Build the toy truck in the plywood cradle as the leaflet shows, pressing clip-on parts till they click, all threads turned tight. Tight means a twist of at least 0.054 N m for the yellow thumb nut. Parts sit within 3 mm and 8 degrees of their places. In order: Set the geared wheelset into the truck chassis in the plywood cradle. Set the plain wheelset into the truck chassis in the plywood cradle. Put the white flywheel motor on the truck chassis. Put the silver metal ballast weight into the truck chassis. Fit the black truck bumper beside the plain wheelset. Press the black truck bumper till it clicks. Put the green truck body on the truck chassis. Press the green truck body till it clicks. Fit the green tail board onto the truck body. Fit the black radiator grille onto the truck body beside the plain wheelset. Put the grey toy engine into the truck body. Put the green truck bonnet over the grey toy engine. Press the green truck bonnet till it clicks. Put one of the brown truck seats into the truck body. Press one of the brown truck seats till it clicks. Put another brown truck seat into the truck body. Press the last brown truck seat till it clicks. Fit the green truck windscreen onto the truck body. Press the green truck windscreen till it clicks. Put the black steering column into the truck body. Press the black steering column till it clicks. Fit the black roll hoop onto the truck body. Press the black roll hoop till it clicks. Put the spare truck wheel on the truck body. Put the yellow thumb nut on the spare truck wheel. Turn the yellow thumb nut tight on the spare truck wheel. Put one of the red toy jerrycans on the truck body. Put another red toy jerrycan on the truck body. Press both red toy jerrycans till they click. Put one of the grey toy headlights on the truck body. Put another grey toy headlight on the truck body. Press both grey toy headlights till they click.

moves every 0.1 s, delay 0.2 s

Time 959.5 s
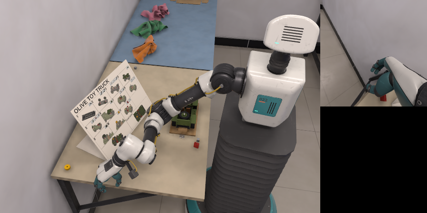C545 R443753400501600500404501471039t515520624i523574625m506574625r490540566l478539560e496727479

R455504531499507500500
R455504531500507501500
R455503531500507501500
R455504531500507501500
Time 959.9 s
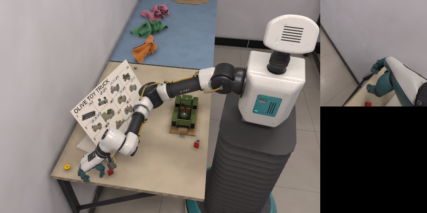C545 R424756413501600500402501480039t515520624i523574625m506574625r490540566l478539560e489712489

R455504531500507501500
R455504531500507501500
R458503529500507501500
R462503526501506501500
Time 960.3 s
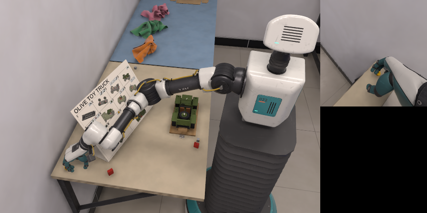C545 R408758424501600500401500489039t515520624i523574625m506574625r490540566l478539560e488709488

R471503520501504501500
R482502513500503501500
R494500506
R501499502
